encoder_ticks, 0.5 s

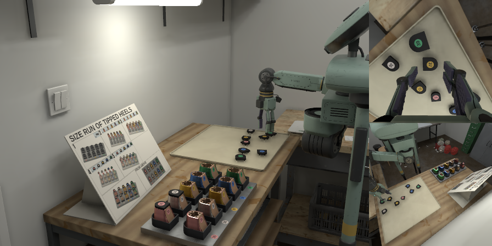R joints 106 108 -78 107 -69 96 131, 524 -345 917, 0 1 -100, -80 60 0, 59. Torso joints 582. Base. Camera 82 1337 1451, 44 -85 -29, -89 -46 -2
3253,3272,1156,3264,1260,3135,3535,59,582,0,0,2048

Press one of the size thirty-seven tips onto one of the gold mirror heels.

3255,3262,1142,3277,1242,3120,3535,59,582,0,0,2048
